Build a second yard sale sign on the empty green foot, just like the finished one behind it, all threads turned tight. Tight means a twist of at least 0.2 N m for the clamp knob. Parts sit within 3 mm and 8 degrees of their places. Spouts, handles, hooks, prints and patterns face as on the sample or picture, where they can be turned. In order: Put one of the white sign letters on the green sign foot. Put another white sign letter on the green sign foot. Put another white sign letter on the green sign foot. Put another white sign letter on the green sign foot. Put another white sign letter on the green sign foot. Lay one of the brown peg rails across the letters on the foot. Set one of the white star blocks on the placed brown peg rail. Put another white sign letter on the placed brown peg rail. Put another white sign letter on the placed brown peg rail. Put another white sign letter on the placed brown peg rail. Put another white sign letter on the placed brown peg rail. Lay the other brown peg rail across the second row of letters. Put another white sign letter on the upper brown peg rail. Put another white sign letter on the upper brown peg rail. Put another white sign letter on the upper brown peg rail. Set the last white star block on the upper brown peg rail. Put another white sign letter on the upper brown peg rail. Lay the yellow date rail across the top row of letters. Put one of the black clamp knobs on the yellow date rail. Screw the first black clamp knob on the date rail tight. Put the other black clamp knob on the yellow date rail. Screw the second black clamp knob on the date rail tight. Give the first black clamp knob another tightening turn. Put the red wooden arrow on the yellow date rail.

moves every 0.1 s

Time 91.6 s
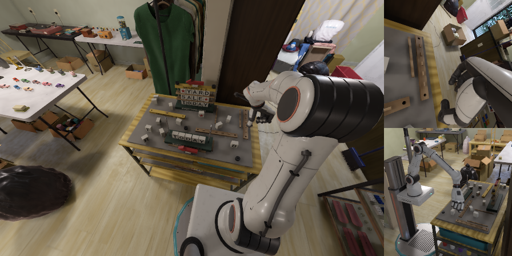C551 R600656383502597475583512554027t523532656i524600656m509561605r486557594l470555584e553535292 E513552

R501501503502482503500t500499500i499500500m500501500r500500501
R501501503502483503500t500501500i500498499r500499500
R501501503502482503500t501501497i500502501m500500501r500500501
R501501503502482503500i500501500
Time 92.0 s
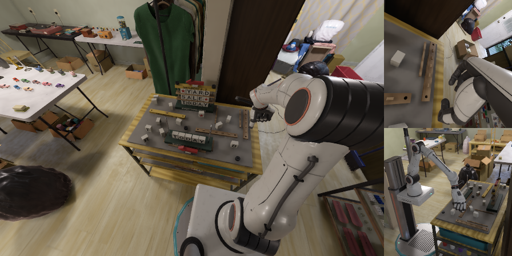C551 R600657385505597478564514575026t523533656i524599656m509562605r486557594l470555584e555534289 E513552

R501502503501482503500
R501502503501482503500
R501502503501482503500
R500503503502482503500
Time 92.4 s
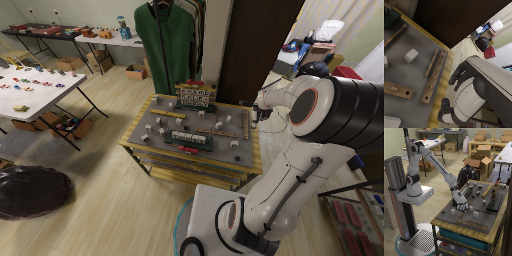C551 R600658387508598480540516590026t524533655i524600656m509562606r486557594l470555584e557534287 E513552

R500503503502482502500r500500499
R501503502501483502500
R500504502501482503500
R500504502501482503500
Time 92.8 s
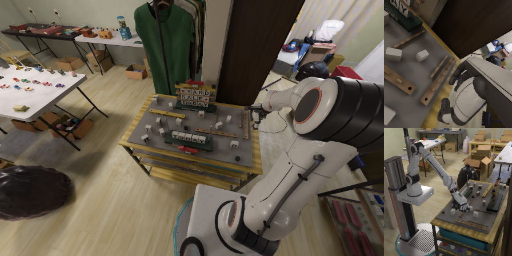C551 R600660388510598483513515598026t524533655i524600656m509562606r486557594l470555584e559534288 E513552

R500504503501482502500
R499504503501482502500
R499505502501481503500
R499505502501482503500
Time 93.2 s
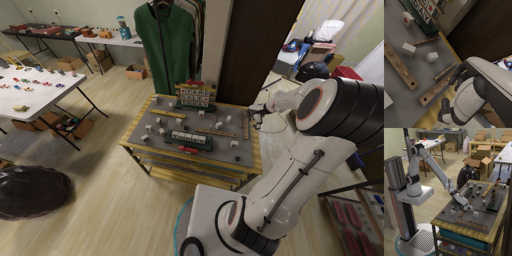C551 R600662390513598487488515598026t524533655i524600656m509562606r486557594l470555584e563536291 E513552

R499505503502482503500
R499505503502482503500
R500506502501481504500
R499505502501481504500
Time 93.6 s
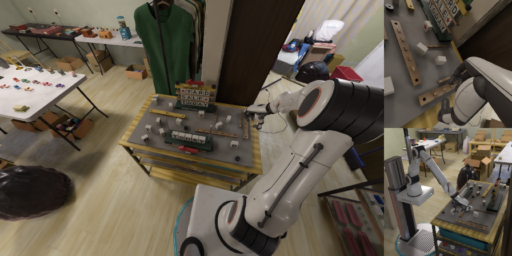C551 R600665392512599493457512590026t524533655i524600656m509562606r486557594l470555584e568540295 E513552

R500505502501482504500
R500506502501482503500
R500506502501482503500
R500506502501482504500
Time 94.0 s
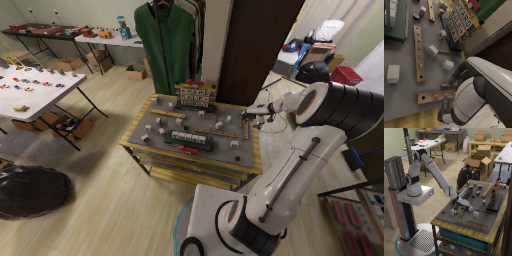C551 R600668394510600498433508574026t524533655i524600656m509562606r486557594l470555584e573545300 E513552

R501506502501482504500
R501507502501482504500
R500507502500482504500
R500508502500482504500
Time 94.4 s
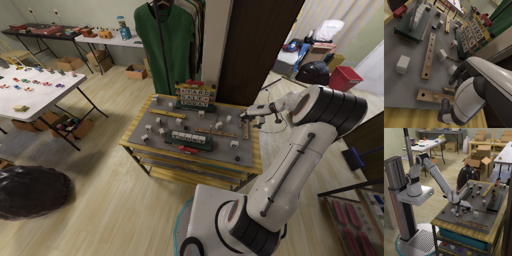C551 R600671395505600501415504553026t524533655i524600656m509562606r486557594l470555584e579552307 E513552

R501508502500483503500
R501509502499483503500
R501510502499484503500
R500511502499488503500
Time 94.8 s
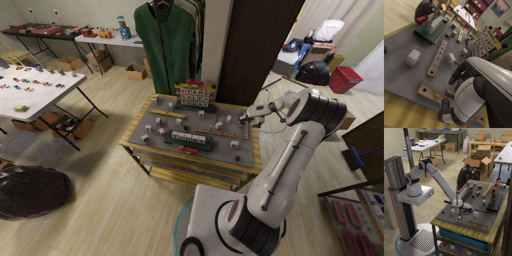C552 R600675396500600501405500530026t524533655i524600656m509562606r486557594l470555584e584562314 E513552

R500511501499492502500
hold
R499502499500499500500
hold
